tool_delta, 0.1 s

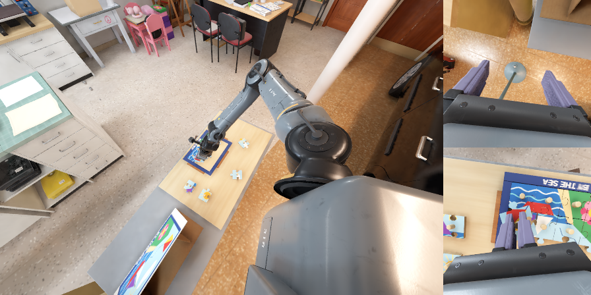R -138 817 386, -41 90 10, 22 -1 98, 10. L -204 690 -444, -26 96 -5, 52 18 84, 94. Base. Head -73 61. Camera 902, 0 88 48, 100 0 0

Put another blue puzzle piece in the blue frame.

R485520494508500483490 L500500500 B500500500
